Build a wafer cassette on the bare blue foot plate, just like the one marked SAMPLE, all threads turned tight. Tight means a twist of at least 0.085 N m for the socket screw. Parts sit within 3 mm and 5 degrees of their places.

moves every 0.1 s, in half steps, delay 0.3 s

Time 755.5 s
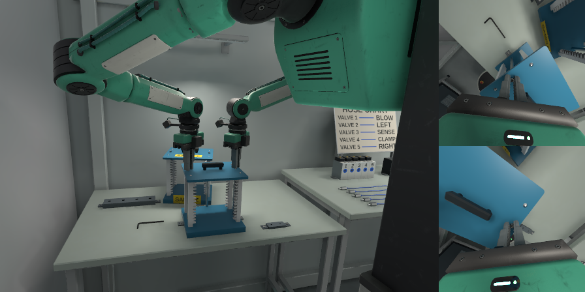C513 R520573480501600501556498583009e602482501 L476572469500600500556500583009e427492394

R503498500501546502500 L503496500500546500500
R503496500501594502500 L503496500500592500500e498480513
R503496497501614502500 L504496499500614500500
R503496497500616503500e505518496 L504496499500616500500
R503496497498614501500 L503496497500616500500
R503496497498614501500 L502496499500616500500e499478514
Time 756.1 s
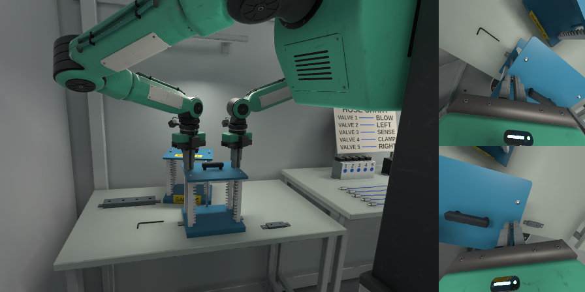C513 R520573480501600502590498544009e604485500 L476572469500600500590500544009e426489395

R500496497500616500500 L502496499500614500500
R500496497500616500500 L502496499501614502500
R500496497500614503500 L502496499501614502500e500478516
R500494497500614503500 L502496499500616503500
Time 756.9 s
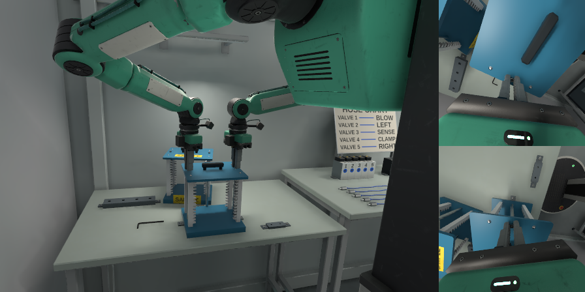C513 R520573480501600502535501406009e608497497 L476572469500600501535501406009e425481399

R500494497498614501500 L502496499500614500500
R500494497500614503500 L502496499501614502500
R500494497501616502500e504534481 L502496499501616502500e504480515
R500494497500614503500 L502496499500614503500
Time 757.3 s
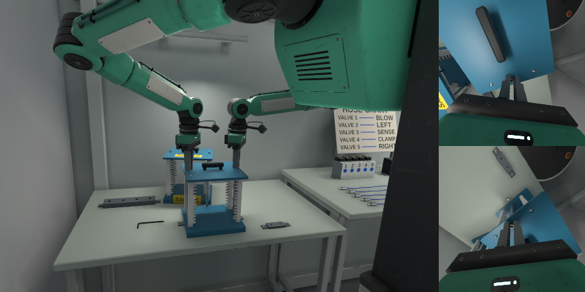C513 R520573480502600501454502411009e610504494 L476572469500600500454501411009e425477401

R500494497500616503500 L502494499500616503500
R500494497500616503500e502536477 L502494499500616500500
R502494499498616501500 L502494499500616500500
R502494499500606503511 L502494499500606500511e504482515
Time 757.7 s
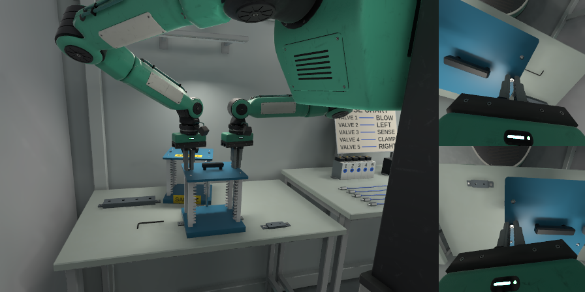C513 R520573480501600502403502474009e611512489 L476572469499600501403500474009e426473403

R502494499501568502500 L502494499501568502500
R502494499501518502500 L502494499501518502500
R503500497500458500500 L503498497500458500500
R503500497500412500500e497466524 L502500499500412500500
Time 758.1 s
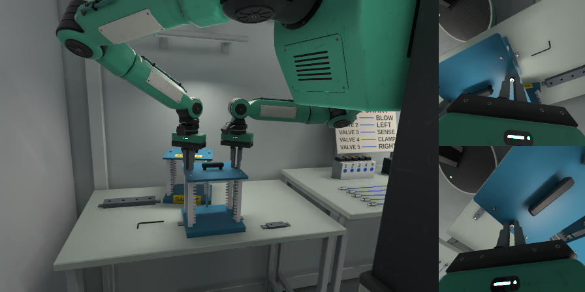C513 R520572480501600502410500543020e612518485 L476572469500600501410499543020e426470405

R503498500500390500500 L502500499500390500500
R503498500500386500500 L503500497500386500500
R504500499500384497500e492460525 L503498497500384500500e502518496
R503498497502384499500 L504498499500384500500
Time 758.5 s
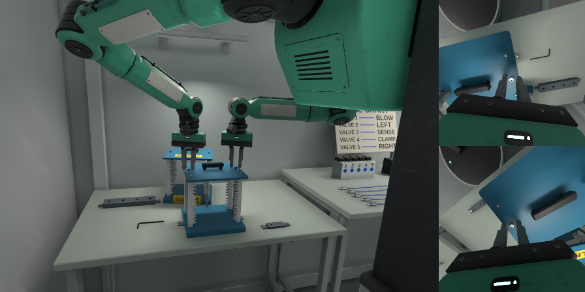C513 R520573480501600502400501494020e611513488 L476572469500600501400500494020e426472404

R502496499500386500500 L503498500500386500500
R504498499499386498500e490462519 L504498499502386499500e500518494
R503498500499386498500 L504498499503386500500
R503498500500384500500 L503498497500384500500
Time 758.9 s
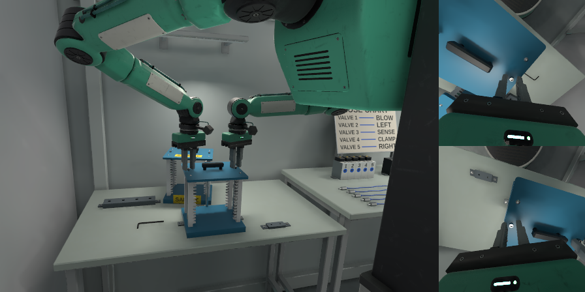C513 R520573480501600502438502422020e610506493 L476572469500600500438500422020e425476402

R503498497500384500500e490466513 L502498499500384500500e502518496
R504498499500386500500 L502498499500386500500
R502498499502384499500 L502498499500384500500
R503498500502386499500 L503498497500384500500
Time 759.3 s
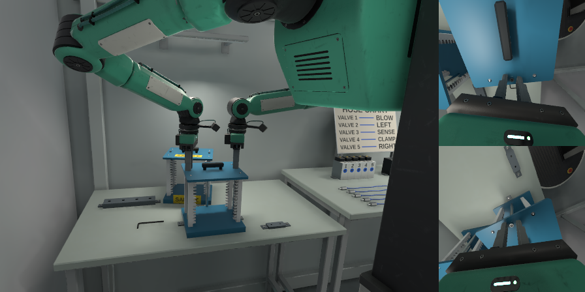C513 R520573480501600501515501401020e608498497 L476572469500600501515501401020e425480400

R502496499500386500500e486468509 L504498499500386500500e504518499
R503498497500386500500 L504500499500386500500
R503498500500384500500 L503498500501384502500
R504498499500384500500e487474506 L502498499501384502500e504520492
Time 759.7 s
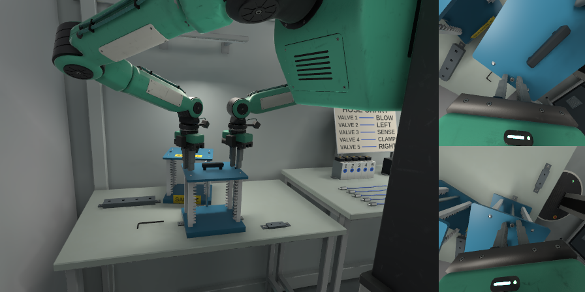C513 R520573480501600502583500445020e606492499 L476572469500600500583500445020e426484398

R503498500500384500500 L502498499502386499500
R503498497500384500500 L503498497502384499500
R504498499502386499500 L503498497500384500500e505518496
R503498500502392499500 L504498499500392500500
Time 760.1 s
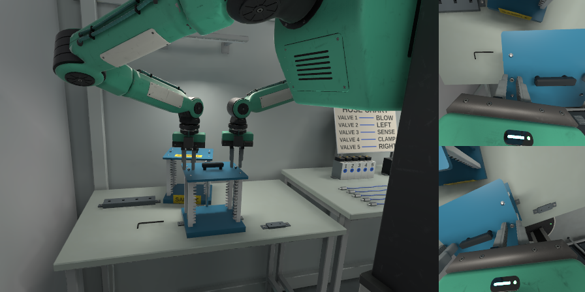C513 R520573480501600501597499525020e604486500 L476572469500600501597500525020e426488395

R503498500500432500500e491484502 L503498500500432500500
R503498497500474500500
R502498499
R502498499500500500480 L504498499501500502480
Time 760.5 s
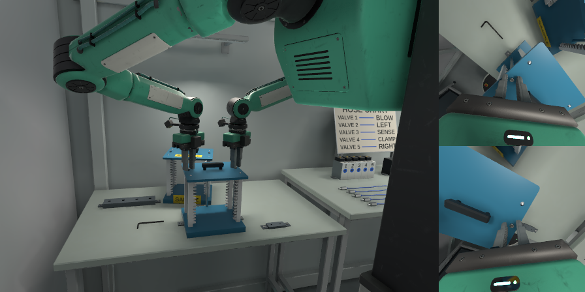C513 R520573480501600502557498582020e602482501 L476572469500600500557500582020e427491394

hold
hold
hold
hold
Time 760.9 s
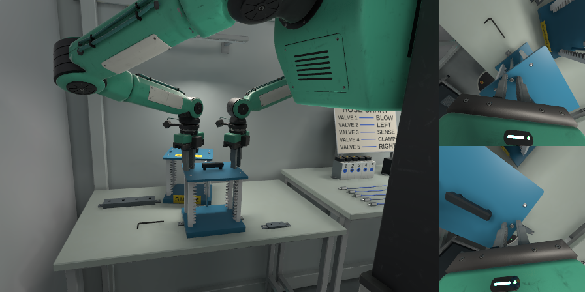C513 R520573480501600502556498583020e602481501 L476572469499600501555500583009e427492394

hold
hold
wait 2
R504498499
hold
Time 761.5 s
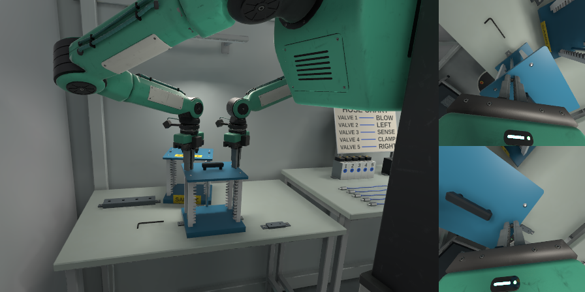C513 R520573480501600502556498583009e602481501 L476572469499600501556500583009e427491394

hold
R504498499498546501500 L503498500500546500500
R504500499498592501500 L503496500500594500500
R504500499500614500500 L503496500500614500500e498478513
R504500499500614500500 L503496500500614500500
R503498497498616501500e509524495 L502496499500616500500
R503498497501616502500 L502496499498616501500
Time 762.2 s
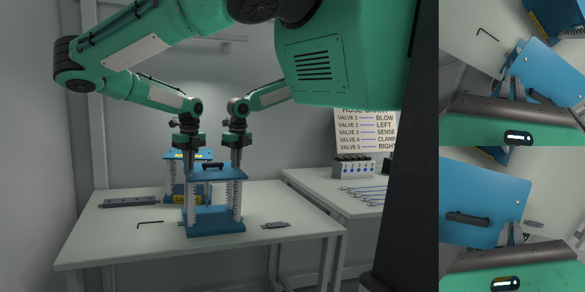C513 R520573480501600502590498544009e604485500 L476572469500600501590500544009e426489395

R503498497500614500500 L502496499498614501500e500480516
R503498497498614501500 L502496499500614500500
R503498497500616503500 L502496499501614502500e500476516
R502498496501616502500 L502496499501616502500
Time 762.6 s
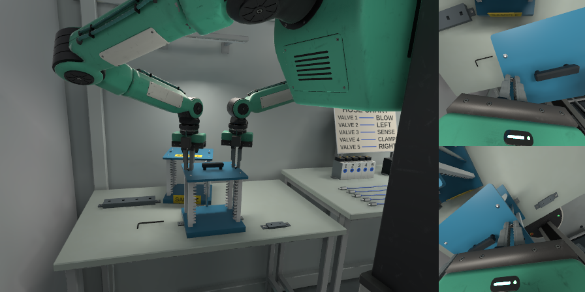C513 R520573480501600502593499463009e606490499 L476572469500600500593500463009e426485397

R500498497498616501500e505526490 L502496499500616503500
R500498497498616501500 L502496499498616501500
R500498497498616501500 L502496499498616501500
R502498499500616503500 L502496499500616500500e503480516
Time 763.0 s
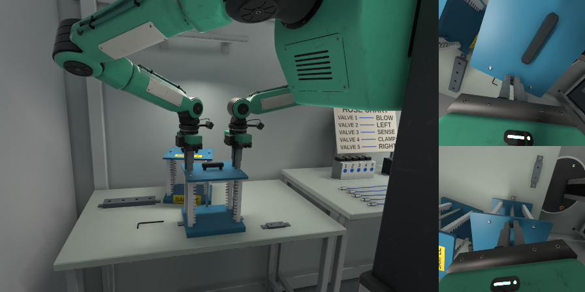C513 R520573480501600502535501406009e608496497 L476572469500600501535501406009e425481399

R502498499500614503500 L502496499500614500500
R502498499500616503500 L502496499501616502500
R502498499498616501500e504534481 L502496499501616502500e503482516
R502498499500616500500 L502496499498616501500
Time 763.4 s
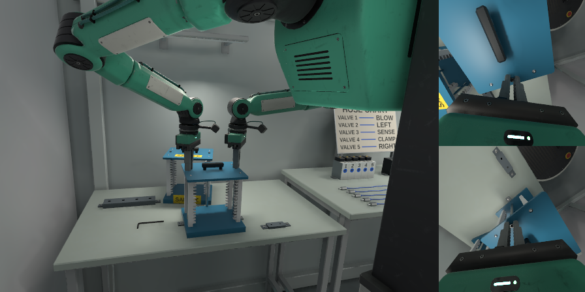C513 R520573480501600502454502411008e610503494 L476572469500600501454501411009e425477401

R502498499500616500500 L502496499498616501500
R502498499501616502500 L502496499501616502500
R502498499500616503500e503536476 L502496499501616502500e504480515
R502498499500606503512 L502496499498606501511
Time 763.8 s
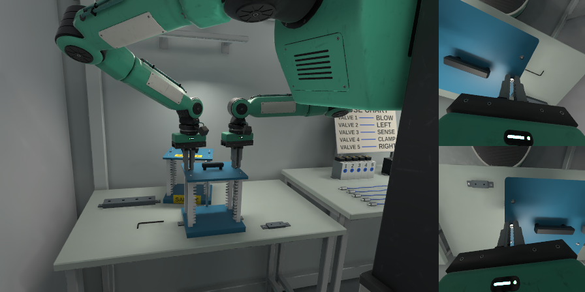C513 R520573480502600501403502474008e611511490 L476572469500600500403500474009e426473403

R503498500501566502500 L502496499498566501500
R503498497500518500500 L502496499500518500500
R503498497500458500500 L503498497500458500500
R502498499500412500500 L503498497500414500500
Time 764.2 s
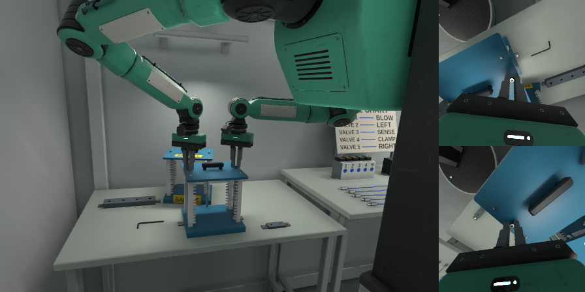C513 R520573480501600502410500543020e612518485 L476572469500600501410500543020e426470405

R502498499500390500500e495458531 L503498497501390502500e500516494
R504498499500386500500 L502498499501386502500
R504498499500384500500 L503498500500384500500
R503498500500384500500e491460521 L504498499502384499500e500518494
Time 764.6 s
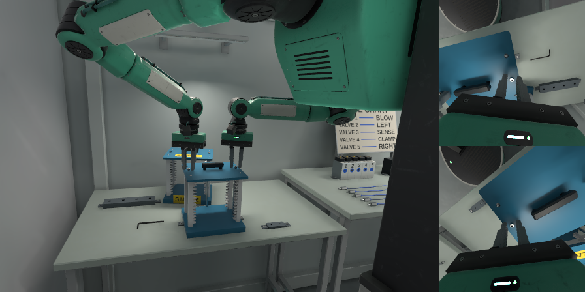C513 R520573480501600501400501494020e611513489 L476572469500600501400500494020e426472404

R502498499500384500500 L503498497502384499500
R503496500500386500500 L503498497500386500500
R504498499502386499500e489464517 L502500499500384500500e503518497
R503498500502384499500 L503498500501384502500
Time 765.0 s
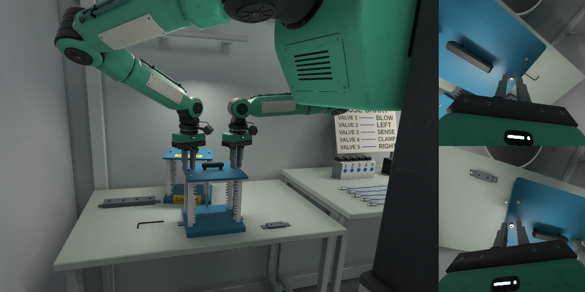C513 R520573480501600501437502422020e610505493 L476572469500600501437501422020e425476402

R502498499499384498500 L503498500501384502500
R502498499499384498500 L503498497500386500500
R503498497500384500500e489466512 L503498497502384499500e502518493
R504498499500386500500 L503498497502384499500
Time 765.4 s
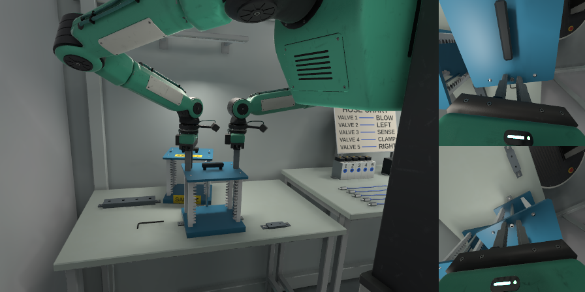C513 R520573480501600501515501401020e608498497 L476572469499600501515501401020e425480400

R503498500500386500500 L503498500500386500500
R502498499500384500500e488472508 L503500500500384500500e505520496
R502498499500384500500 L503498500500384500500
R503498500500386500500 L503498497500386500500
